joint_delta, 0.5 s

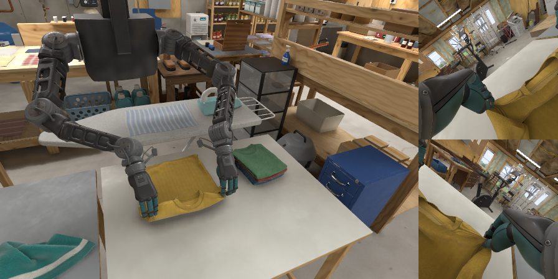R joints 57 20 -69 71 17 -53 58, 718 -75 89, 24 1 -97, 97 6 24, 0, tips 15 41 125, 21 51 126, 5 47 126, -12 47 122. L joints 69 33 -87 67 43 -31 45, 744 183 92, 23 -6 -97, -95 22 -24, 0, tips 15 -40 125, 22 -50 126, 3 -47 126, -13 -47 122. Torso joints 379. Base. Camera 1238 -170 740, -72 40 -57, 45 89 5

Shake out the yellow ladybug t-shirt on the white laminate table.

R517393498250516636446500t505540476i497473486m500487492 L482347484211686610293500t506459477i497525487m502513492r500499500 B500500500
